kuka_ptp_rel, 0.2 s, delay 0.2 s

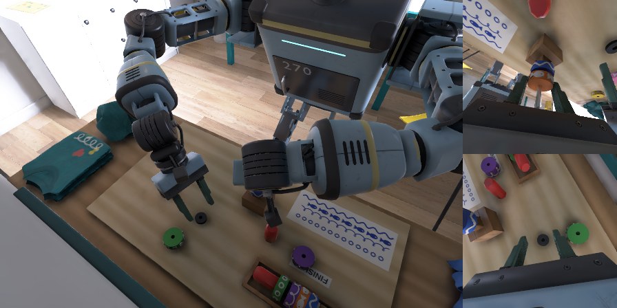R joints 126 27 -107 80 -67 51 -31, 616 -60 874, 12 48 -87, 97 -25 -1, 51. L joints 127 18 -99 75 128 -88 84, 498 37 923, -44 -25 -86, 49 -87 0, 48. Torso joints 364. Base. Camera 818 192 1416, -53 -39 -75, -55 84 -4

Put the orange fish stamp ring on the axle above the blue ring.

L: GRIP(38.8)
